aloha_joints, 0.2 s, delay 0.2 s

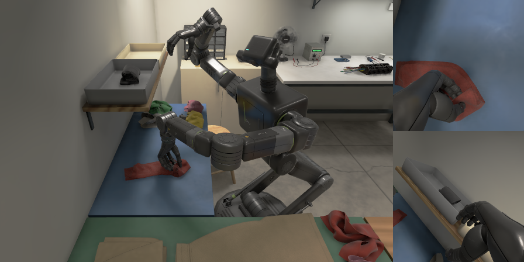R joints 145 69 -59 120 -86 106 -130, 347 -301 1221, 39 1 -92, 92 1 39, 62, tips 15 8 124, 21 85 125, 4 85 125, -12 86 121, -27 88 110. L joints 107 8 -97 82 97 -84 18, 465 -18 830, -34 49 -80, -46 66 59, 6, tips 15 -39 123, 20 -60 125, 4 -59 125, -13 -55 122, -27 -57 109. Torso joints 172. Base. Camera 702 760 1538, -32 -77 -55, -92 39 0
[1.861, 0.141, -1.695, 1.430, 1.687, -1.469, 0.319, 0.06, 0.015, -0.039, 0.123, 0.020, -0.060, 0.125, 0.004, -0.059, 0.125, -0.013, -0.055, 0.122, -0.027, -0.057, 0.109, 2.530, 1.208, -1.036, 2.091, -1.503, 1.856, -2.276, 0.65, 0.015, 0.008, 0.124, 0.021, 0.085, 0.125, 0.004, 0.085, 0.125, -0.012, 0.086, 0.121, -0.027, 0.088, 0.110, 0.172, 0.000, 0.000, 0.000]

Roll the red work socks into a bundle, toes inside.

[1.860, 0.285, -1.671, 1.639, 1.574, -1.268, 0.405, 0.18, 0.015, -0.029, 0.124, 0.021, -0.064, 0.125, 0.004, -0.064, 0.125, -0.013, -0.064, 0.122, -0.027, -0.066, 0.109, 2.532, 1.207, -1.035, 2.088, -1.503, 1.858, -2.278, 0.65, 0.015, 0.008, 0.124, 0.021, 0.086, 0.125, 0.004, 0.086, 0.125, -0.012, 0.086, 0.121, -0.027, 0.089, 0.109, 0.171, 0.000, 0.000, 0.000]
